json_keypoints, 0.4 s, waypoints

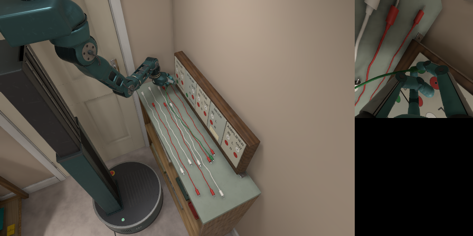R 526 284 930, 75 7 -66, 65 6 76, 21, tips 0 30 106, 13 8 152, -10 6 151. Base. Camera 151 -727 1864, 23 59 -77, 92 -39 -2
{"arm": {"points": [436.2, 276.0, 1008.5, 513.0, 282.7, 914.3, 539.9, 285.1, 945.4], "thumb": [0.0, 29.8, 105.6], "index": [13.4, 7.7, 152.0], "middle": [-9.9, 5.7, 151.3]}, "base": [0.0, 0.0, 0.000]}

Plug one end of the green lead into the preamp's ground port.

{"arm": {"points": [442.8, 277.0, 1009.0, 524.3, 284.0, 920.2, 542.2, 285.5, 940.9], "thumb": [0.0, 29.8, 106.6], "index": [-1.6, -0.5, 143.5], "middle": [4.2, -2.7, 143.1]}, "base": [-0.1, 0.0, 0.000]}
